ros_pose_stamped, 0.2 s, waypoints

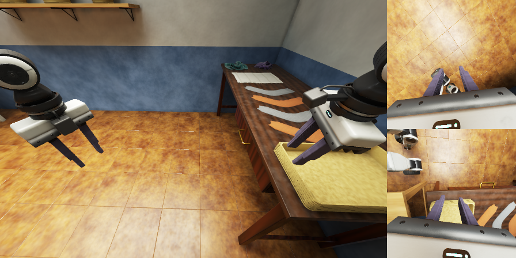R 384 -293 988, 17 -3 -98, 97 -17 18, 44. L 401 330 948, 0 -1 -100, 87 -50 0, 49. Base. Head 0 42. Camera 153 1 1284, 74 0 -67, 0 -100 0
right_pose: {position: {x: 0.3840, y: -0.2930, z: 0.9880}, orientation: {x: 0.762, y: 0.641, z: 0.057, w: 0.067}}
right_gripper: {position: 0.0437}
left_pose: {position: {x: 0.4007, y: 0.3302, z: 0.9479}, orientation: {x: 0.865, y: 0.501, z: -0.002, w: 0.004}}
left_gripper: {position: 0.0488}
base: {forward: 0.0000, left: 0.0000, turn_left: 0.000}
head: {pan: 0.002, tilt: 0.731}

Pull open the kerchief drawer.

right_pose: {position: {x: 0.3841, y: -0.2940, z: 0.9878}, orientation: {x: 0.762, y: 0.641, z: 0.057, w: 0.066}}
left_pose: {position: {x: 0.4014, y: 0.3292, z: 0.9481}, orientation: {x: 0.865, y: 0.501, z: -0.002, w: 0.003}}
base: {forward: 0.0345, left: -0.0013, turn_left: -0.099}
